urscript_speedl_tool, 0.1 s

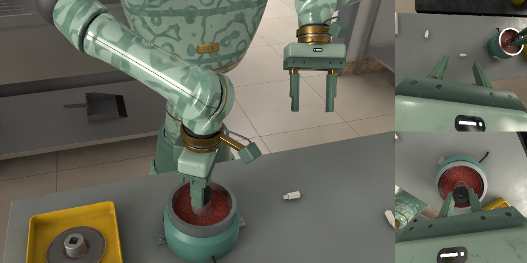R 9 513 489, 0 100 1, -30 1 -95, 32. L 231 426 644, -2 81 -59, -100 -2 0, 58. Camera 620, 0 61 80, 100 -1 0

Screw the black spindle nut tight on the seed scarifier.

speedl(in_tool([-0.002, 0.002, 0.001, 0.01, 0.01, 2.07]), a=5) # right
rq_move(254) # right
speedl(in_tool([0.000, 0.000, 0.000, 0.00, 0.00, 0.00]), a=5) # left
rq_move(121) # left
